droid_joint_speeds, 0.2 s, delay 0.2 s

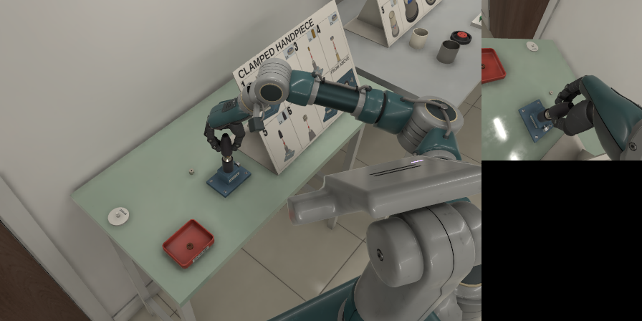R joints 84 40 -76 95 86 -64 0, 582 -29 136, 0 0 -100, 58 82 0, 20, tips 15 28 124, 24 63 125, 6 64 125, -10 42 56, -22 41 51. Torso joints 644. Base. Camera -31 193 864, 59 -25 -77, -42 -91 -3

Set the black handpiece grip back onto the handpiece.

[-0.06, 0.01, -0.02, 0.00, -0.04, 0.05, -0.02, 0.94, 0.000, 0.000, 0.000, 0.000, 0.000, 0.000, 0.000, 0.000, 0.000, 0.000, 0.000, 0.000, 0.000, 0.000, 0.000, 0.000, 0.000, 0.000, 0.00]
